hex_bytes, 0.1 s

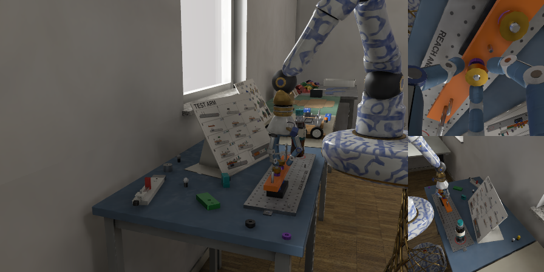R 242 339 1051, 0 100 0, -93 0 35, 31, tips 0 -24 147, 20 11 146, -20 12 147. Base. Camera 445, 0 24 97, 100 2 0

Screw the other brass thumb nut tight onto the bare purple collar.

7F87F97FE81380052AC8B800800800800800800800800800800800800
